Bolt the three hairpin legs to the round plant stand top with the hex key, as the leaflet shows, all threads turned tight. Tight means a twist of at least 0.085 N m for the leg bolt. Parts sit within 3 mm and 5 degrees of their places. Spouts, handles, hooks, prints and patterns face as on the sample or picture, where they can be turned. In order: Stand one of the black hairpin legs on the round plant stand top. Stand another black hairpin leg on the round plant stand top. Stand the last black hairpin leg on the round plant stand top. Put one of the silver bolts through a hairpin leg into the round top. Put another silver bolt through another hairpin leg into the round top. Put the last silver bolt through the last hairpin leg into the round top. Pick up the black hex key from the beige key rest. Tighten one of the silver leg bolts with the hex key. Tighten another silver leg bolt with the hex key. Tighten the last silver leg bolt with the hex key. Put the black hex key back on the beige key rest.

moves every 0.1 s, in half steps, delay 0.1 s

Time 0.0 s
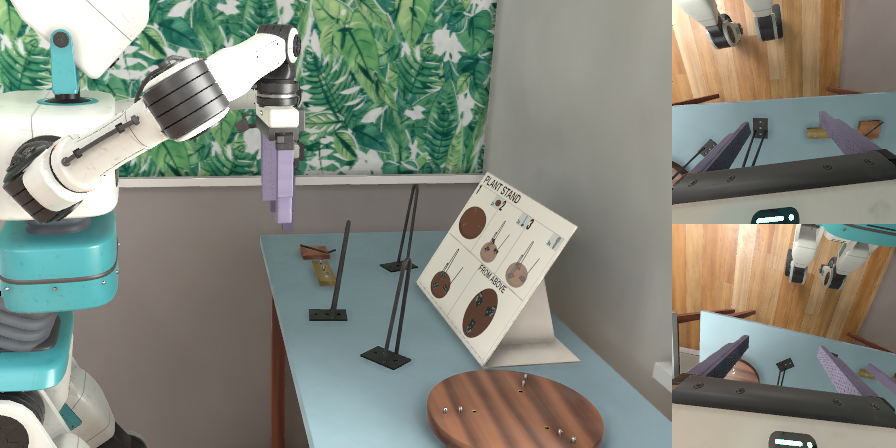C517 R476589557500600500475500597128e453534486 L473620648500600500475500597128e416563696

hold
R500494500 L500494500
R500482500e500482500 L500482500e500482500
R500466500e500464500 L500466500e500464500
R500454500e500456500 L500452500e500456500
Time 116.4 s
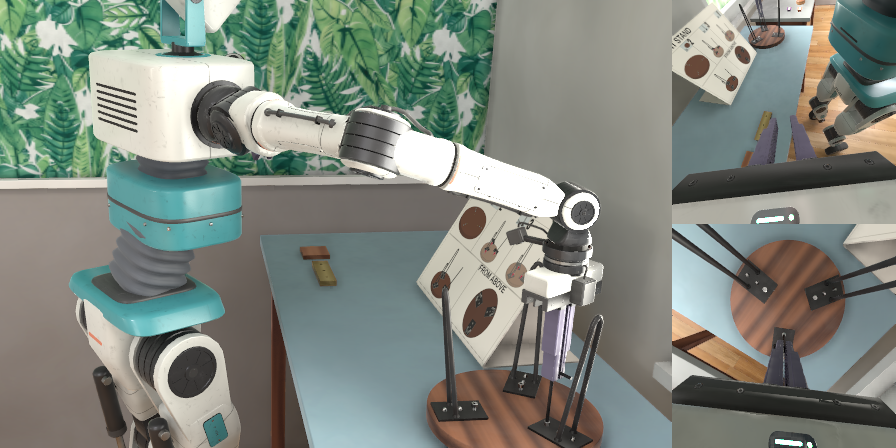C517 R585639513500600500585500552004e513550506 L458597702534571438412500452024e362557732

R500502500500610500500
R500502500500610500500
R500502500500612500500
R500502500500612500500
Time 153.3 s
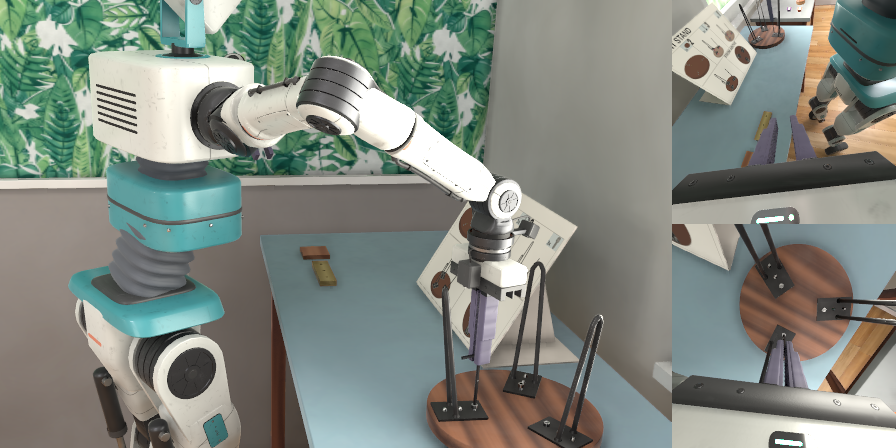C517 R559639524500600500534500406004e499533499 L458597703534571438412500452024e362557732

R500504500500612500500
R500504500500610500500e502496502
R500504500500610500500
R500504500500612500500
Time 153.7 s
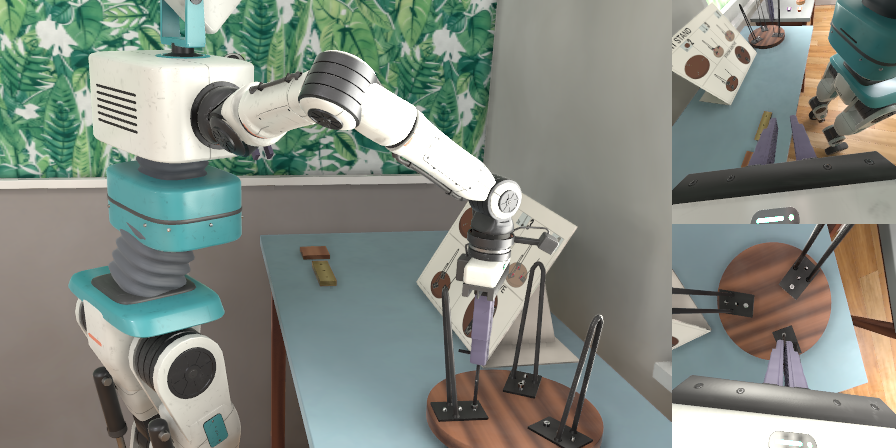C517 R559639524500600500453500412004e500532500 L458597703534571438412500452024e362557732

R500504500500612500500
R500504500500610500500
R500504500500610500500e502496504
R500504500500612500500
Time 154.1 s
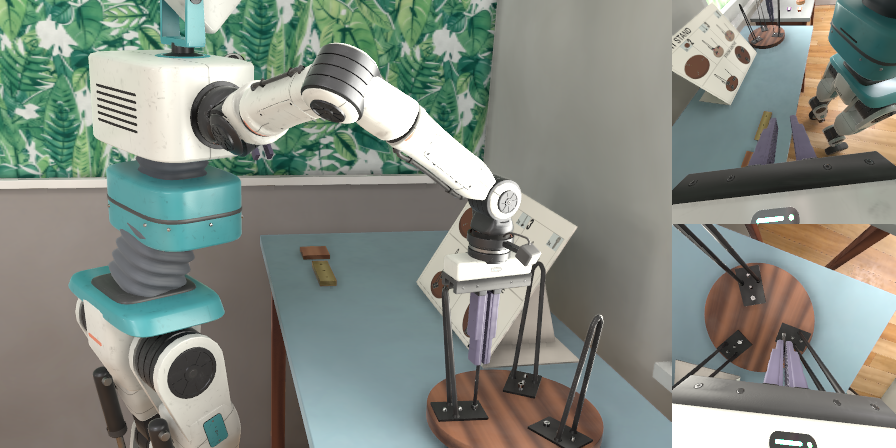C517 R559639524500600500403500476004e501530502 L458597703534571438412500452024e362557732

R500504500500604500500
R500504500500564500500
hold
R500504500500504500500
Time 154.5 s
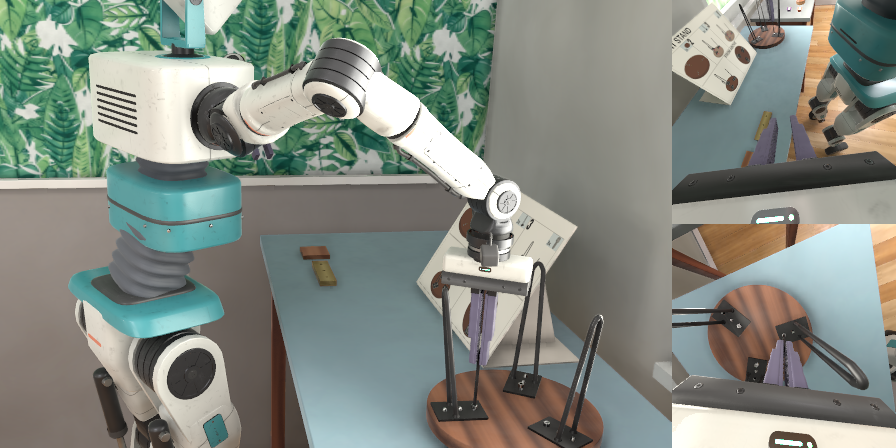C517 R559639524500600500406500535004e501528503 L458597703534571438412500452024e362557732

hold
hold
R500492500500496500500
R500482500500490500500
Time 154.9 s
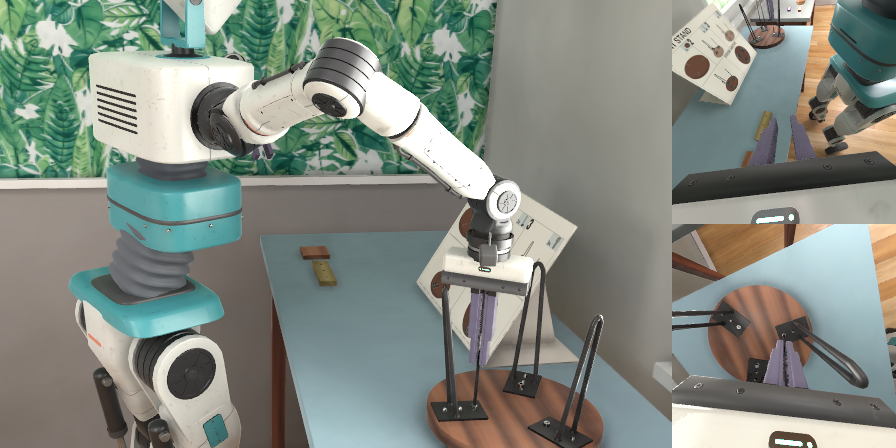C517 R559639524500600500407500536004e501528503 L458597703534571438412500452024e362557732

R500482500500468500500
R500492500500440500500
R500500500500414500500
R500502500500398500500
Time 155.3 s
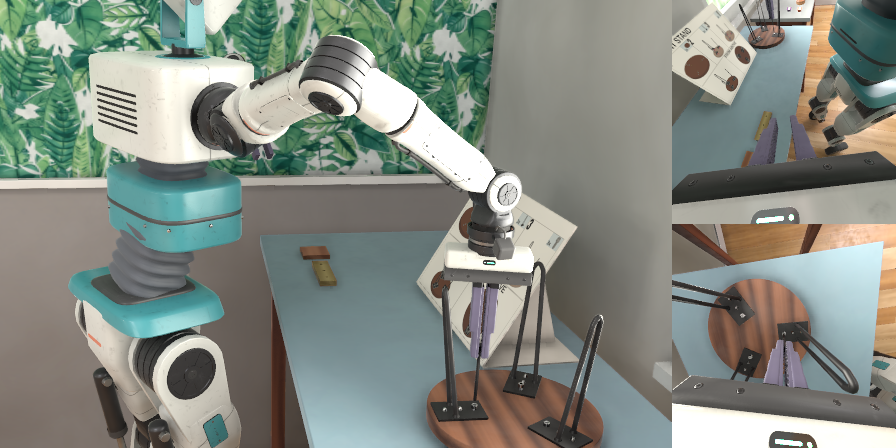C517 R559636524500600500401500512004e500527502 L458597702534571438412500452024e362557732

R500500500500392500500e494514490
R500500500500390500500
R502500500500390498500
R500502500500390500500
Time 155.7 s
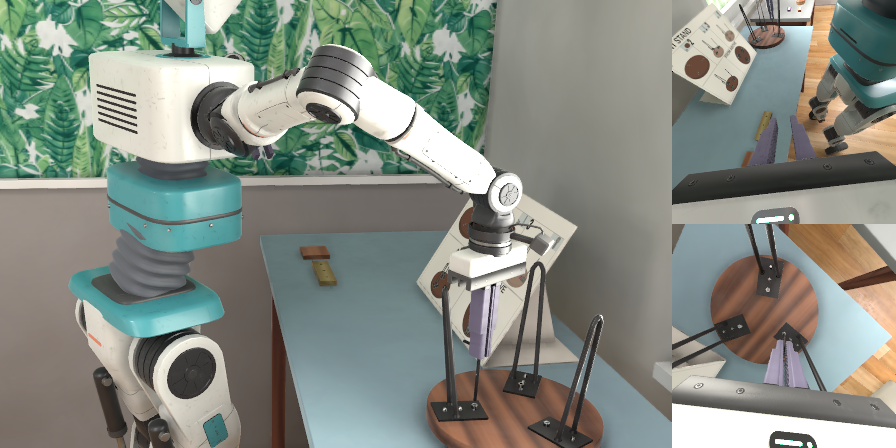C517 R559636524500600500430500429004e499530501 L458597702534571438412500452024e362557732

R500500502500390500500
R500500502500390500500
R500500500500390500500e494514492
R500500500500390500500
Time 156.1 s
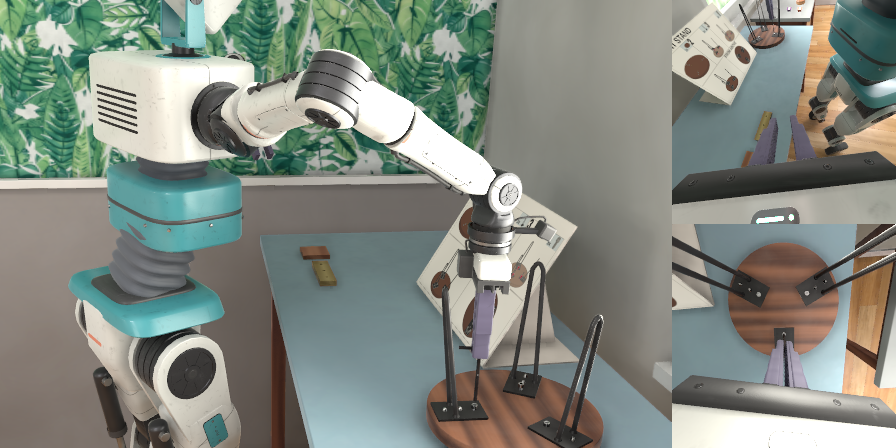C517 R559637524500600500506500400004e499531500 L458597702534571438412500452024e362557732

R500500500500390500500
R498502500500390500500
R498502500500390500500
R500500500500390500500
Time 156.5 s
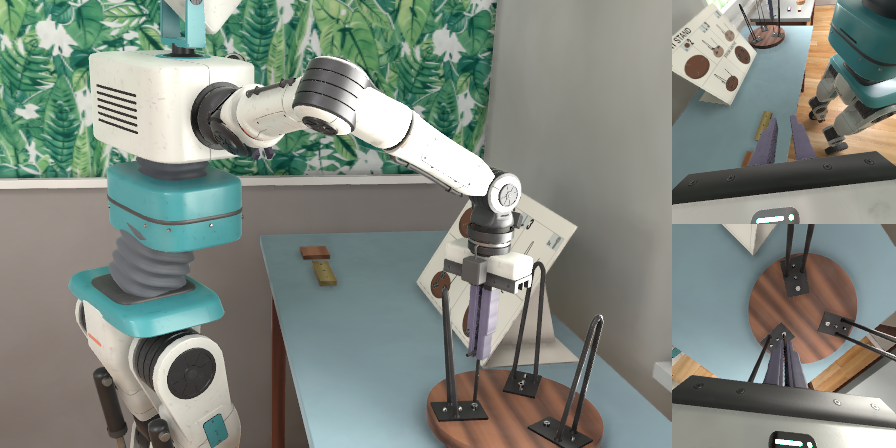C517 R559637524500600500578500437004e498533499 L458597702534571438412500452024e362557732

R500500500500390500500
R500500500500390500500
R500500500500390500500
R500500500500390500500e496512494
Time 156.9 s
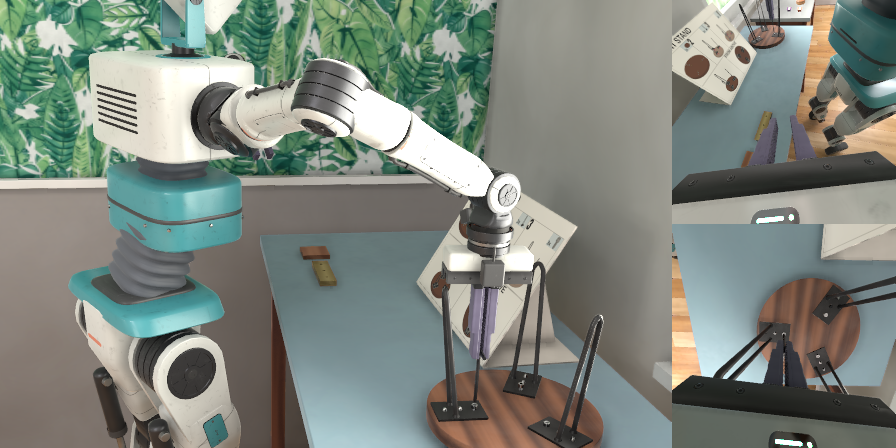C517 R559637524500600500600500505004e498534498 L458597702534571438412500452024e362557732

R500500500500388500500
R500500500500388500500
R500502498498390500500
R500500500500390500500
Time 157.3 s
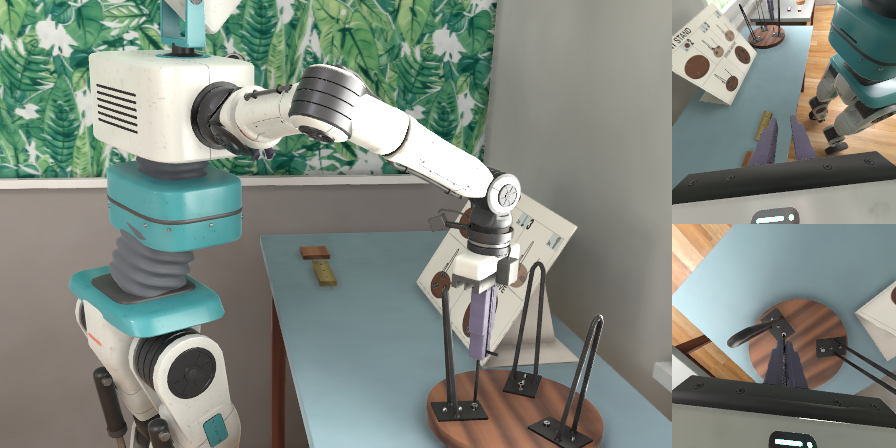C517 R559637524500600500554500584004e497536497 L458597702534571438412500452024e362557732

R500500500500390500500
R500500498500398500500
R500500500500436500500
hold
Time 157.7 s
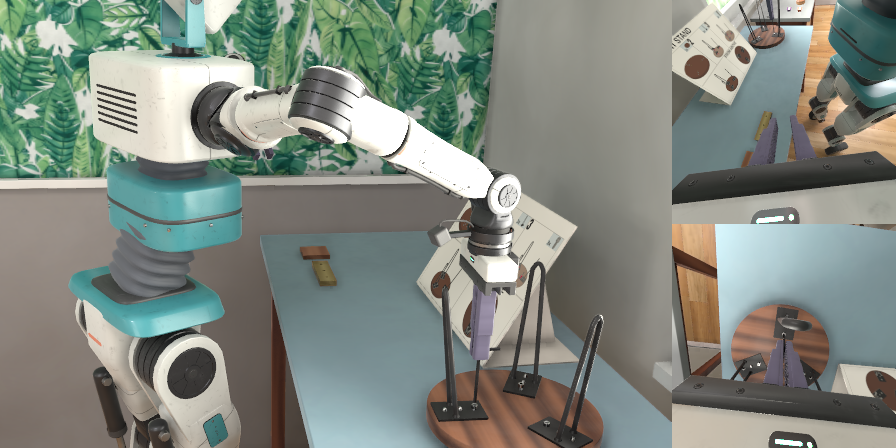C517 R559637524500600500486500599004e497536497 L458597702534571438412500452024e362557732

R500500500498496500500
hold
hold
R500504500
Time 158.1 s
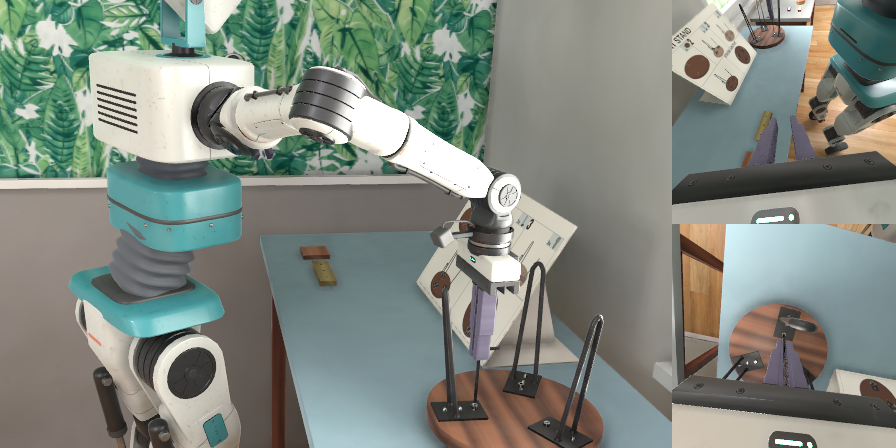C517 R559637524500600500476500597004e497536497 L458597702534571438412500452024e362557732

R500510500
R500512500
R500510500500506500500
R500506500500532500500e500508498
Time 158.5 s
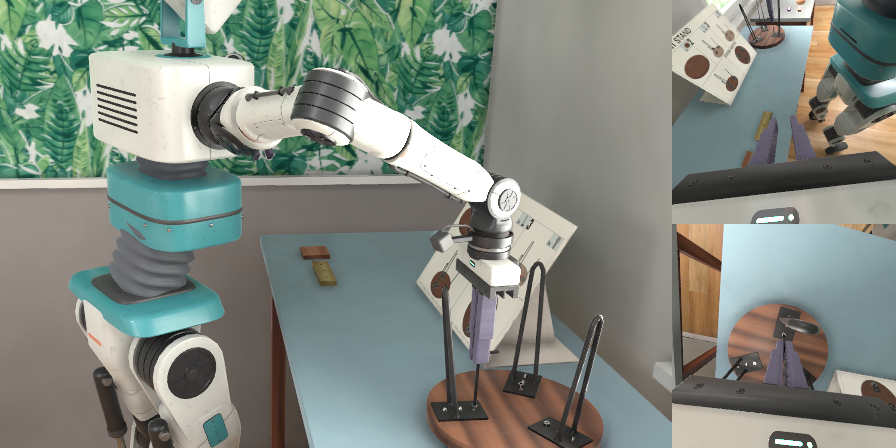C517 R559639524500600500477500597004e498537497 L458597702534571438412500452024e362557732

R500502500500562500500
R500502500500588500500
R500502500500602500500
R500502500500608500500
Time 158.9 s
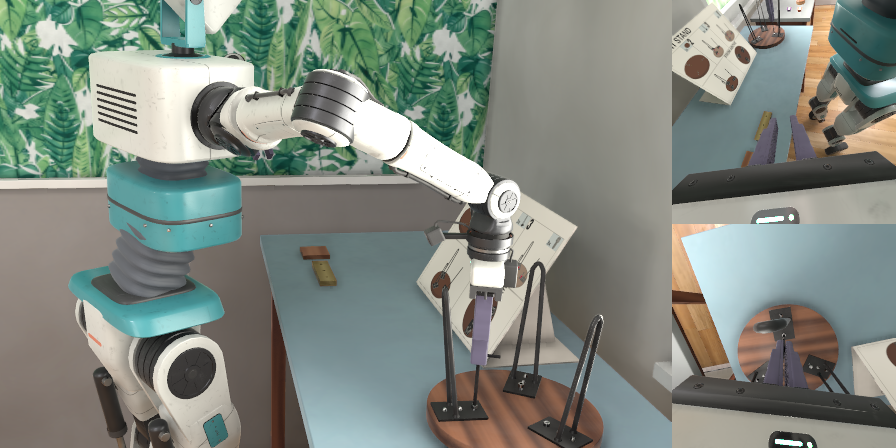C517 R559639524500600500528500596004e498537497 L458597702534571438412500452024e362557732

R500502500500610500500
R500502500500610500500
R500502500500610500500e500500500
R500502500500612500500
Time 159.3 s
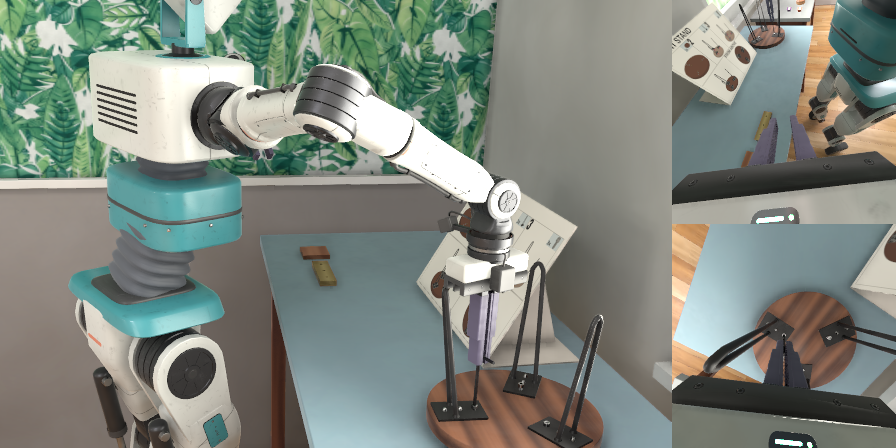C517 R559639524500600500590500544004e498536498 L458597702534571438412500452024e362557732

R500502500500610500500
R500502500500610500500
R500502500500610500500
R500502500500610500500
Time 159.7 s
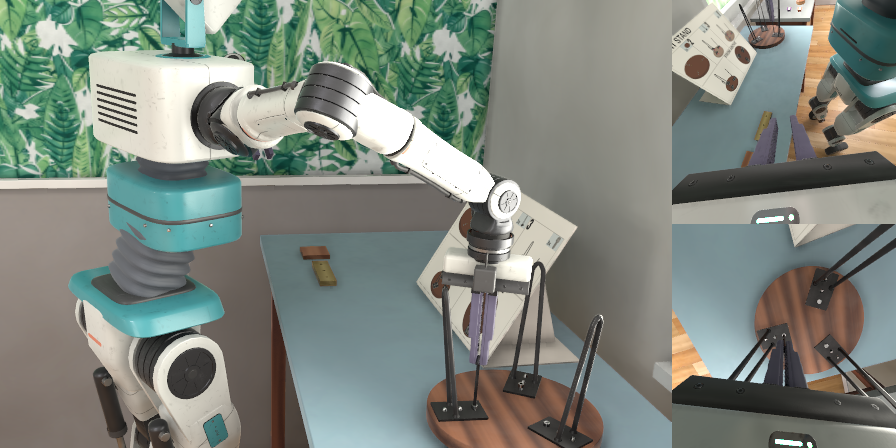C517 R559639524500600500593500462004e499535499 L458597703534571438412500452024e362557732

R500502500500610500500e500500500
R500504500500610500500
R500504500500610500500
R500504500500612500500
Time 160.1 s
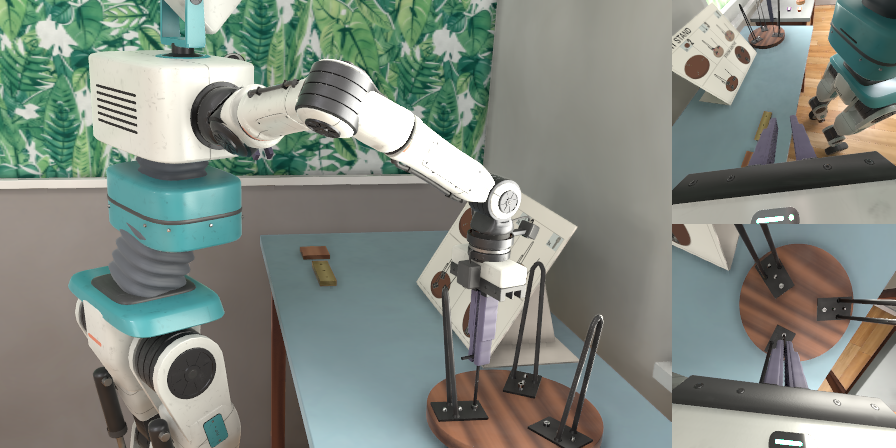C517 R559639524500600500544500410004e499534499 L458597702534571438412500452024e362557732

R500504500500612500500
R500504500500610500500
R500504500500610500500e502498502
R500504500500610500500
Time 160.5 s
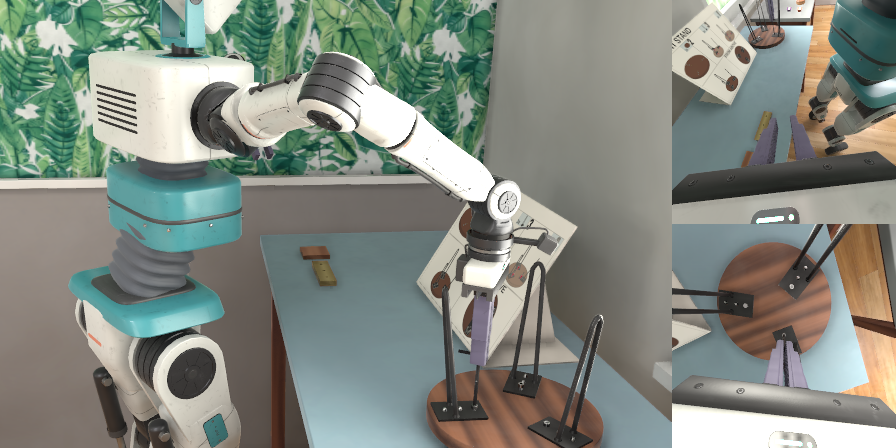C517 R559639524500600500452500412004e500532500 L458597703534571438412500452024e362557732

R500504500500610500500
R500504500500610500500
R500504500500610500500
R500504500500610500500e502496502
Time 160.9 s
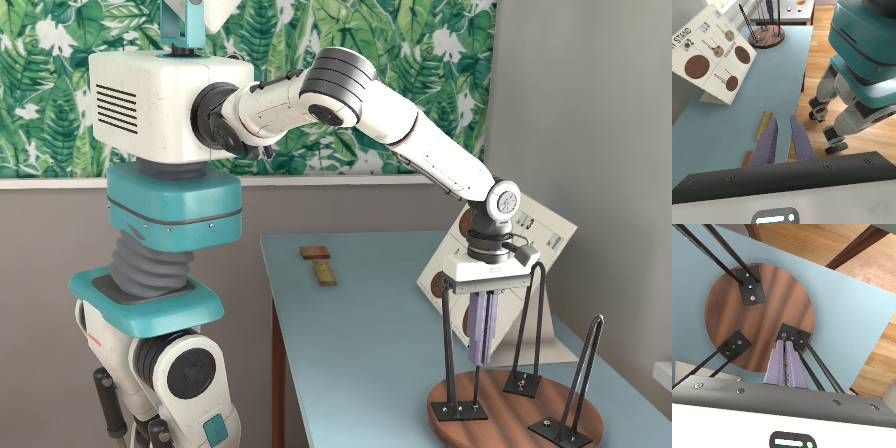C517 R559639524500600500403500477004e500531501 L458597703534571438412500452024e362557732

R500504500500602500500
R500504500500564500500
hold
hold
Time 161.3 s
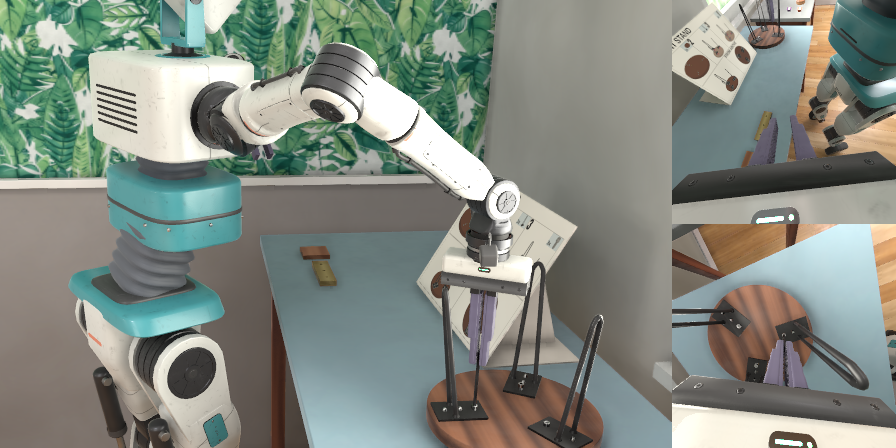C517 R559639524500600500406500535004e501530502 L458597703534571438412500452024e362557732

hold
R500492500
R500482500500490500500
R500482500500466500500
R500492500500440500500
